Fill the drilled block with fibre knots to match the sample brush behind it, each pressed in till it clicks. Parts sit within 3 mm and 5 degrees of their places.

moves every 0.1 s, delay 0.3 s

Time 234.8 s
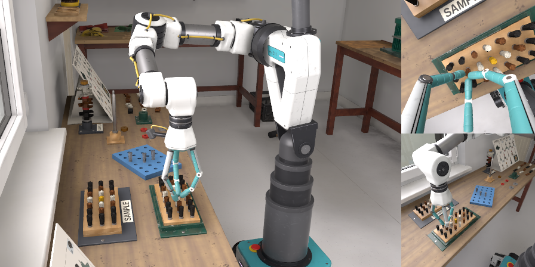C521 R490649528500600500570500571005t500486703i507502697m495504696e462551608

Rt500505498i497500501m501498501
Rt500503498i500501501m500500501
Ri500501501m499501502
hold
hold
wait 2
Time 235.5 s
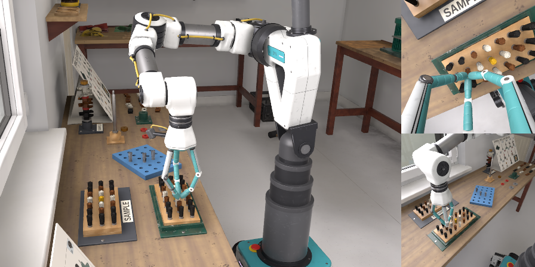C521 R490649528500600500570500571001t500493699i506504700m494504700e462551608

R505497500
R509495501
R515495502
R519498503
R518502503
R513504502
R507504501
hold
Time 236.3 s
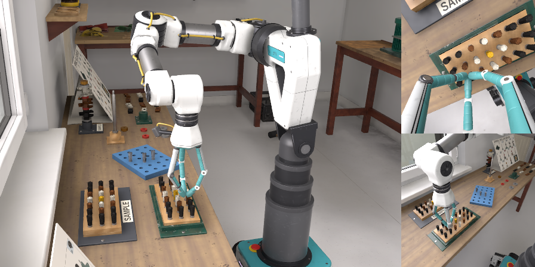C521 R496648529500600500570500571001t500493699i506504700m494504700e463550607

hold
hold
R501507500
R501515500
R501522500
R501522499e500511497
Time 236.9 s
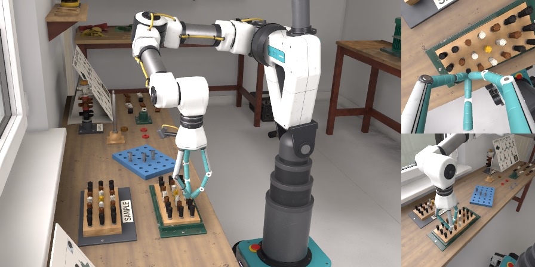C521 R497649529500600500570500571001t500493699i506504700m494504700e463551607

R500522500t500501500m500500501
hold
Rt500501501
hold
Rt500500501
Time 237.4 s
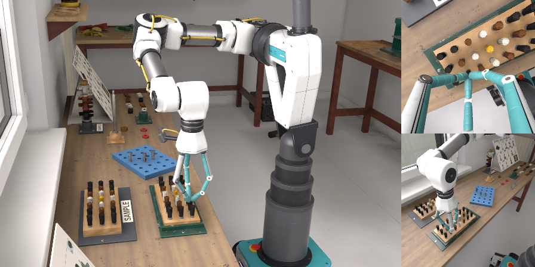C521 R497652529500600499570501571001t500494699i507504698m495503697e463552606

R500518501m500499501
R500507501
R500495500
R501489499
R502487495
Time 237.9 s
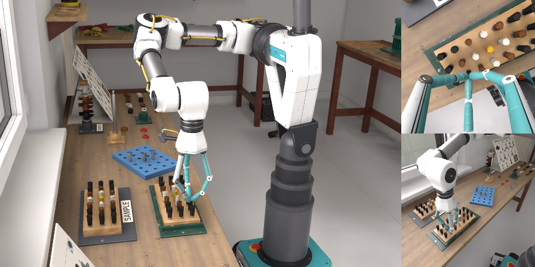C521 R497652529500600499570501571001t500494699i507505698m495504697e463552606

R506489484
R508495474
R507501476
R504506486
R501510496
